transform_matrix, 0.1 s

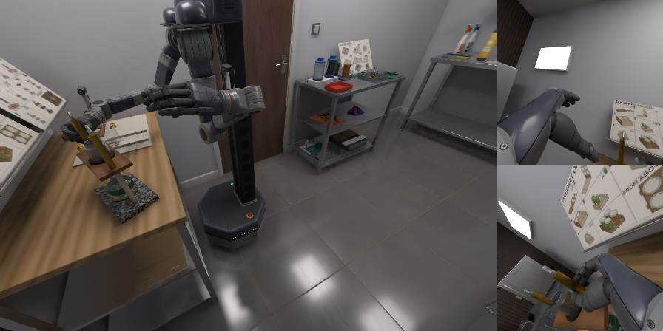R 521 214 1098, -37 93 -3, 93 37 -3, 18, tips 14 27 125, 23 60 125, 7 61 125, -10 43 56, -22 42 51. L 239 478 1220, 92 -28 -26, -38 -63 -67, 96, tips 15 12 123, 21 -106 124, 4 -106 125, -13 -107 122, -28 -104 102. Base. Camera 234 972 1385, -30 -72 -62, -91 42 -5
right matrix: 0.016 0.929 -0.370 0.521 0.039 0.369 0.929 0.214 0.999 -0.030 -0.030 1.098; gripper: 0.018; thumb: 0.014 0.027 0.125; index: 0.023 0.060 0.125; middle: 0.007 0.061 0.125; ring: -0.010 0.043 0.056; little: -0.022 0.042 0.051
left matrix: -0.028 -0.380 0.924 0.239 -0.720 -0.634 -0.282 0.478 0.693 -0.674 -0.256 1.220; gripper: 0.096; thumb: 0.015 0.012 0.123; index: 0.021 -0.106 0.124; middle: 0.004 -0.106 0.125; ring: -0.013 -0.107 0.122; little: -0.028 -0.104 0.102
base: 0.000 0.000 0.000

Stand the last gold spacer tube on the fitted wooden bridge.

right matrix: 0.016 0.929 -0.370 0.521 0.040 0.369 0.929 0.214 0.999 -0.030 -0.031 1.097; gripper: 0.042; thumb: 0.015 0.014 0.124; index: 0.023 0.076 0.125; middle: 0.007 0.077 0.125; ring: -0.010 0.041 0.060; little: -0.022 0.041 0.054
left matrix: -0.027 -0.381 0.924 0.239 -0.721 -0.633 -0.282 0.478 0.692 -0.674 -0.257 1.220
